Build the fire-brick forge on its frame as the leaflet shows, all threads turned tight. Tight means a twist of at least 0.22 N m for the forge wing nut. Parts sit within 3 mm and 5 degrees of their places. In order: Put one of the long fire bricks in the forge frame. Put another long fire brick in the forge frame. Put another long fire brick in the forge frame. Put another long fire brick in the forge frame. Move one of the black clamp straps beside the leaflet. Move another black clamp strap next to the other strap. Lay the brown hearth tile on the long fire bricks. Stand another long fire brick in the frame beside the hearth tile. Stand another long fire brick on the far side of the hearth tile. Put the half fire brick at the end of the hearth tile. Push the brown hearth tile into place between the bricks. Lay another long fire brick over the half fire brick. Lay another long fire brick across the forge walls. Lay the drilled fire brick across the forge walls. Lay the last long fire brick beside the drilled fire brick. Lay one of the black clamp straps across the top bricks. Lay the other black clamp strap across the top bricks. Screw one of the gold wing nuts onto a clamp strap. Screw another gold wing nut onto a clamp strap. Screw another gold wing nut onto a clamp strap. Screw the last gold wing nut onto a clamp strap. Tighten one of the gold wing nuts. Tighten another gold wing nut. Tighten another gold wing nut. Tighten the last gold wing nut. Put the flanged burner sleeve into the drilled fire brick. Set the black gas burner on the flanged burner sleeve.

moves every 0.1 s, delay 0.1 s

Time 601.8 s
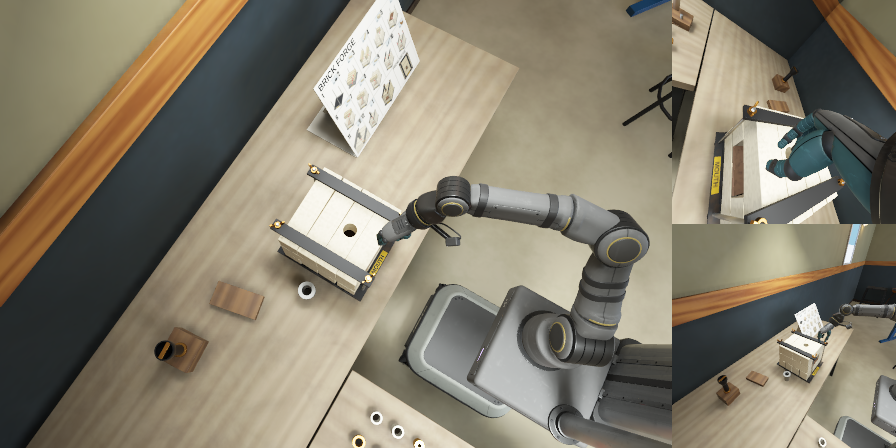C574 R536736308500600500405500469011t513523605i513556605m506537562e636690299

R487500478500476500500
R487501478500475500500
R487501478499475500500
R487501478500475500500e471519507
R487501479500476500500
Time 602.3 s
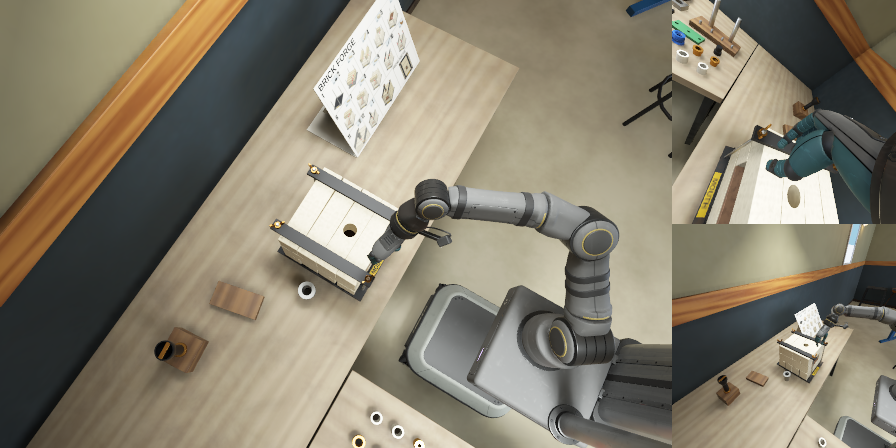C574 R531736299500600500421500439011t513523605i513556605m506537562e627696303

R487502479500476500500
R488503480500476500500
R489504481500476500500
R491507484500476500500
R493511487500478500500
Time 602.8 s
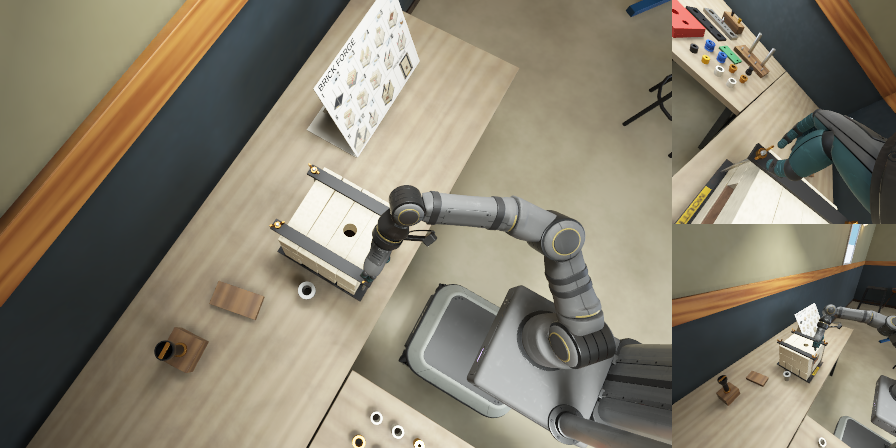C574 R526737291500600500446500416011t513523605i513556605m506537562e615703304

R495515492500481500500
R498517496500485500500
R499512499
hold
hold
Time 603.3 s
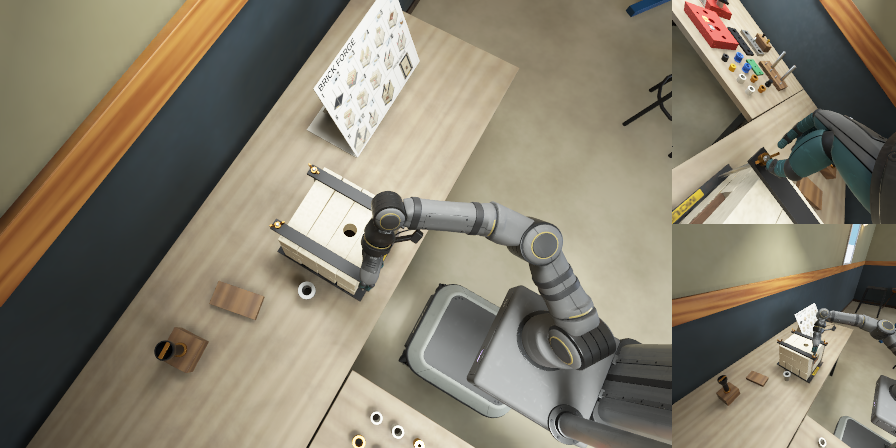C574 R524742288500600500466500406011t513523605i513556605m506537562e607708302

hold
R501501501500499500500t500501500
R501505501499497500500t500503500i500498500
R500510500499495500500t501507499i501494499m500499499
R500513500t500502500i500499500m499500501
R500512500500497500500t500499500
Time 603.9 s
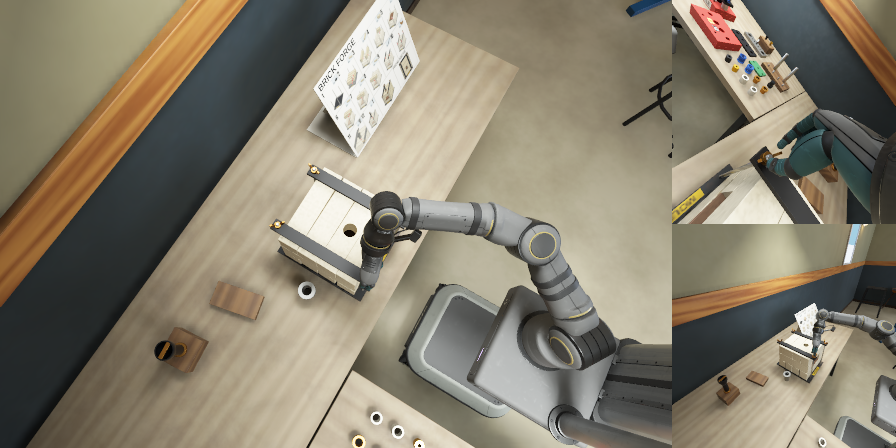C574 R524744288500600500468500405007t513525604i513554605m506537562e606709302

R500509500m500500501
R501505500500501500500
R502502500500508500500
R503500499500516500500
R503499499500527500500e530485509
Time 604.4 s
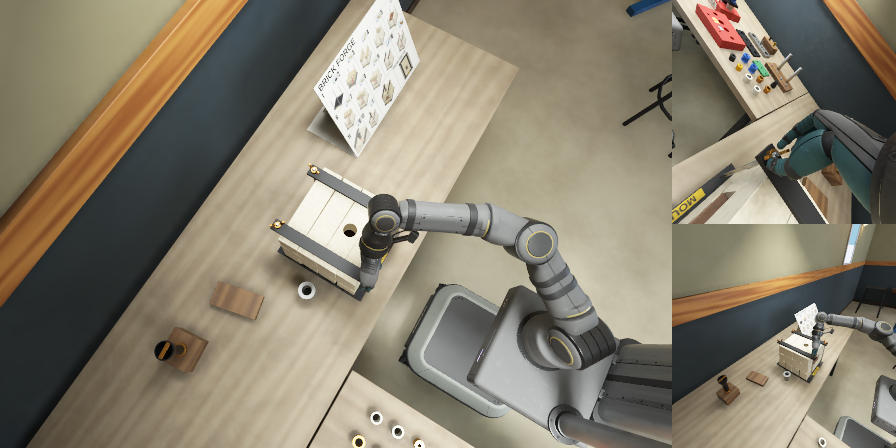C574 R524748288500600500470500405008t513525604i513555605m505537562e606710303

R502499499500535500500
R501499499500541500500
R501499499500544500500
R500499499500545500500t504501500
R500499499500545500500t506502500i499499500
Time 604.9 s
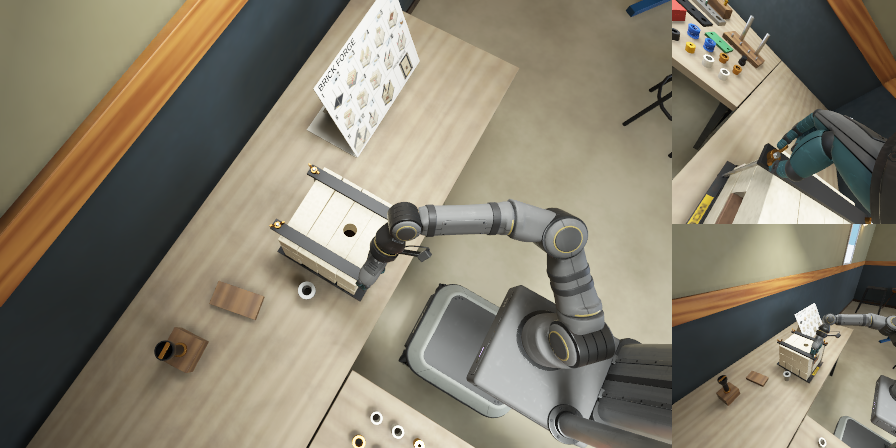C574 R524748288500600500430500428010t508523604i513555605m506537562e618702305

R500499499500545501500t508502500
R500499499500545501500t509502500
R499499499500545501500t510503500e507458452
R499500499499545500500t511503500
R499500499500545500500t511503500
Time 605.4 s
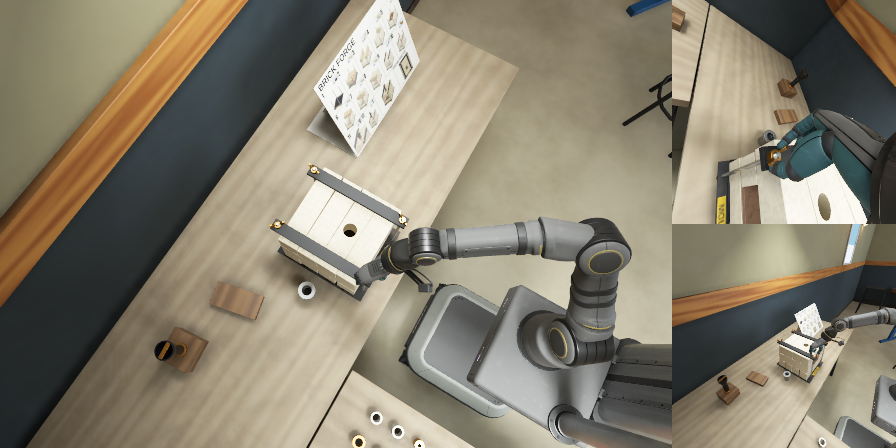C574 R524748288500600500402500481010t508523604i513555605m506537562e626685292

R499500499500545500500t511503500
R499499499500545500500t512503500
R498498500500546501500i499498500
R498498500501546501500t513503500
R498498500501546501500t513504499
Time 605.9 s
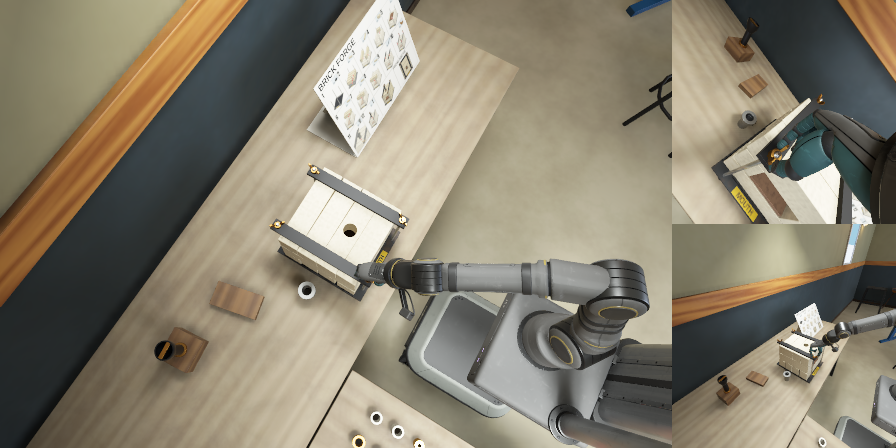C574 R524748288501600499408502540009t510524604i513555606m506537562e622675272

R498498500501546501500t514504499
R498498501501546501500
R498499501501546500500t515504499i500498499e472512501
R498499501501546500500t515505499
R499499501501546500500t518506499
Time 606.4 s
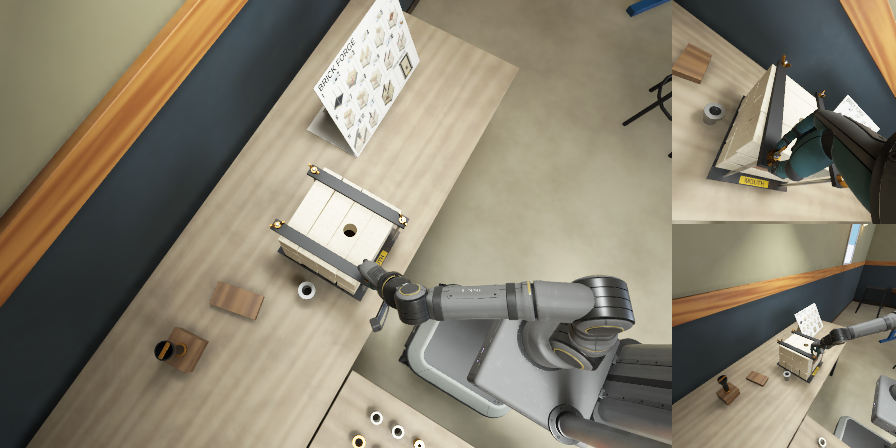C574 R524748289500600499448501585010t507523604i514554606m506537562e614677267

R499499501501547500500t520506499
R500499502501547500500t524506499i496500499
R501499502501548499500t527505500
R502499502501548499500t531503501i494502500
R504499501501548499500t535500502
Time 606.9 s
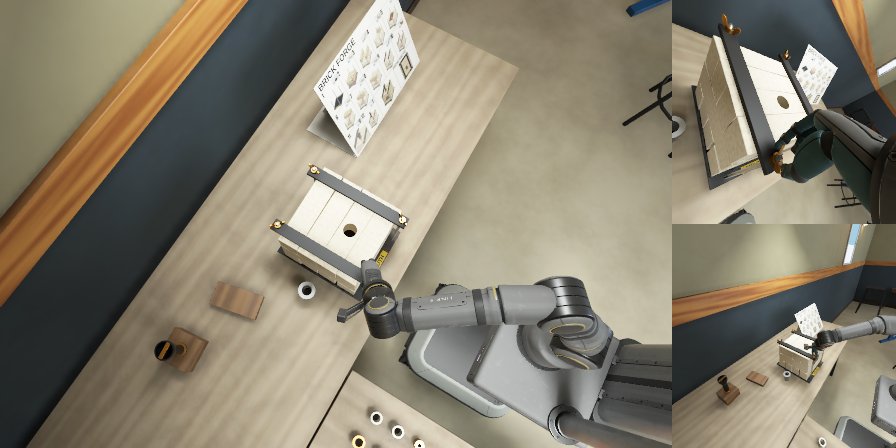C574 R522748289499600499504501600001t495530600i516551605m506537562e602684267

R506499500501544499500t537496503i493505500
R507498498501538500500t541494504i493508501
R508498496500527500500t543492505i492511501
Rt538490504i491514502
Rt501495501i492512501
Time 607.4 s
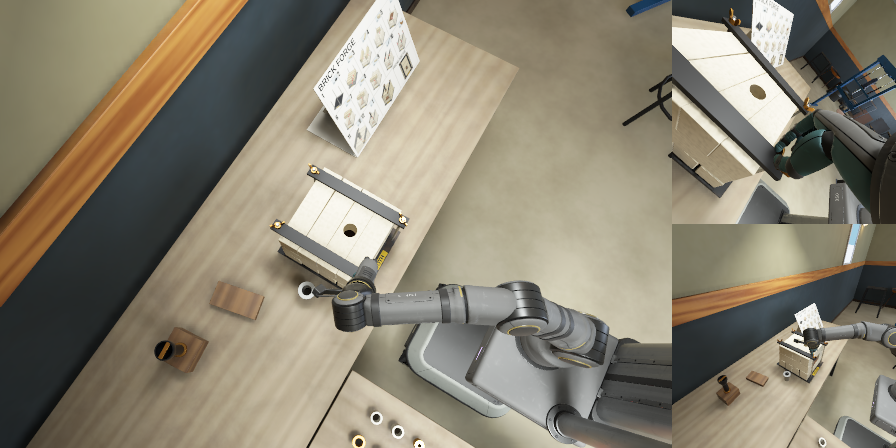C574 R521748291499600500553500585000t520530603i515548604m506537562e589695266

Rt488496502i491514501
Rt487498502i491516502
Rt491499501i491518502
R505497499500500500500t494500500i490519502
Rt496500500i490521502
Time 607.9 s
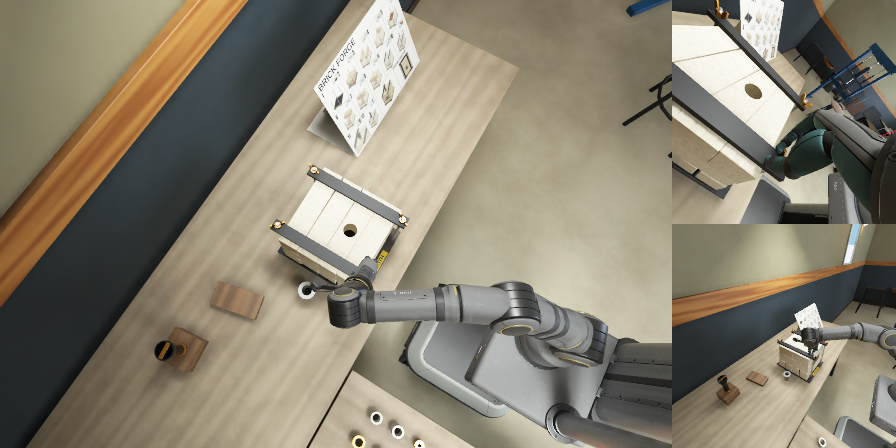C574 R521748291498600501558501582005t517524604i514547603m506537562e589696266

R505498499i489521502
Ri490517500
Ri500494500
Ri502487499
Ri502486499
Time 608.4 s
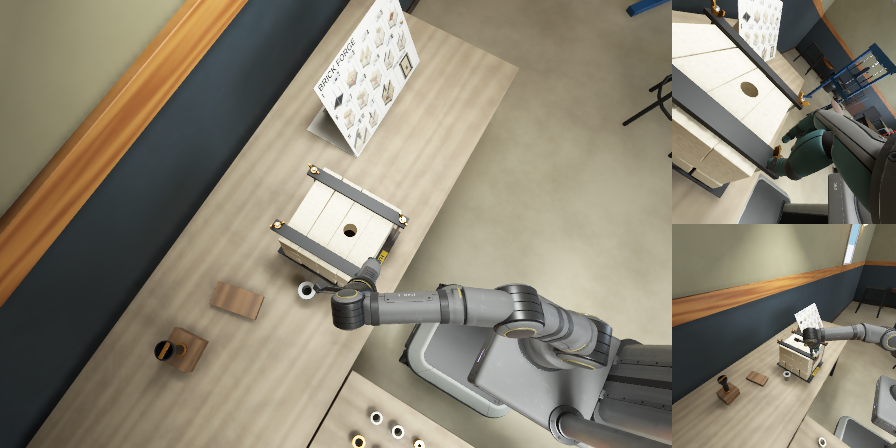C574 R522748291498600501558500582015t513524604i511568606m506537562e588697266

Rt500498500i501494499
R503499499500497499500
R506499496499492498500
R507499495499486499500
R505500496499483499500
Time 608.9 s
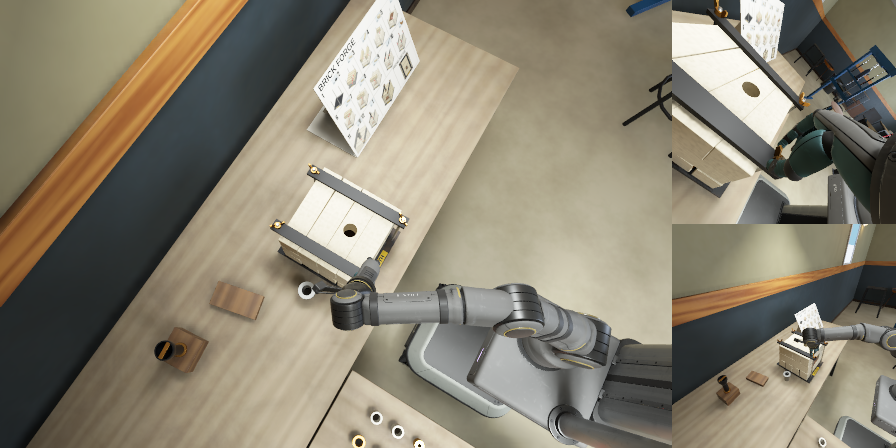C574 R522748290499600501557500583011t513523604i513556605m506537562e589696266

R503500498500481500500
R501500500500481500500
R500499500500481500500
R500499500500481500500
R501498500500481500500
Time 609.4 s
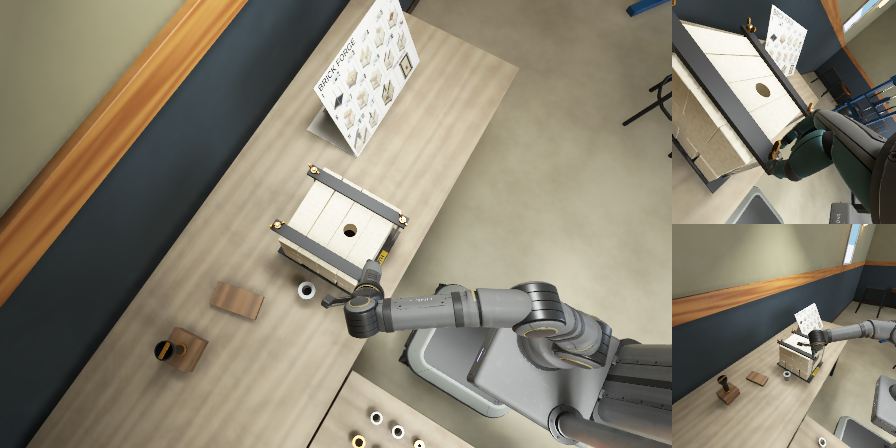C574 R523748289500600500533500594011t513522604i513556605m506537562e595689266

R502496500500480500500
R503492500500479500500
R503488500500478500500
R502486500500479500500
R501486501500481500500
